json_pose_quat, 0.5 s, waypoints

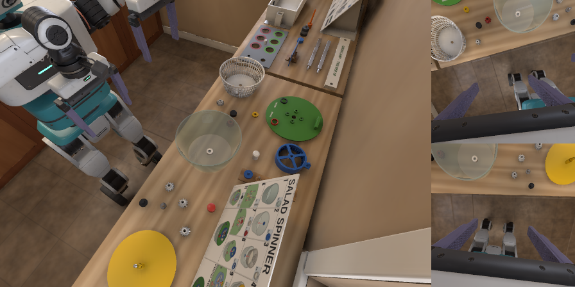R 370 -23 259, 0 0 -100, 0 -100 0, 128. L 338 260 305, 0 0 -100, 0 -100 0, 128. Base. Camera 843 -171 745, -29 42 -86, 83 55 -1
{"right": {"position": [0.370, -0.023, 0.259], "rotation": [0.000, -1.000, 0.000, -0.001], "gripper": 0.128}, "left": {"position": [0.338, 0.260, 0.305], "rotation": [0.000, 1.000, 0.002, 0.000], "gripper": 0.128}, "base": [0.000, 0.000, 0.000]}

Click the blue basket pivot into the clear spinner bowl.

{"right": {"position": [0.372, -0.023, 0.258], "rotation": [0.000, -1.000, 0.000, 0.000]}, "left": {"position": [0.340, 0.260, 0.304], "rotation": [0.001, 1.000, 0.002, -0.001]}, "base": [0.101, 0.002, 0.028]}
